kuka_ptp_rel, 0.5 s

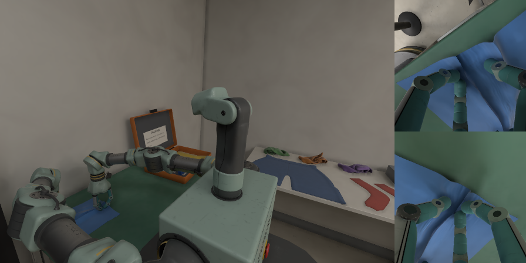R joints 89 0 -103 31 -109 100 1, 657 -71 17, -3 0 -100, -100 3 3, 13, tips 0 -24 148, 9 5 147, -8 5 147. L joints 91 4 -113 34 -99 95 -3, 662 112 15, -2 0 -100, 100 -4 -2, 27, tips 0 45 146, 8 -5 146, -9 -5 146. Torso joints 329. Base. Camera -86 337 622, 48 -83 -28, -86 -51 4

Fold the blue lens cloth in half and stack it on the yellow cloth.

R: PTP_REL {A1 0.05, A2 0.15, A3 0.02, A4 0.36, A5 -0.02, A6 -0.05, A7 0.23}
R: GRIP(11.5)
L: PTP_REL {A1 0.53, A2 0.17, A3 -0.03, A4 0.41, A5 0.02, A6 0.39, A7 0.00}
L: GRIP(30.4)
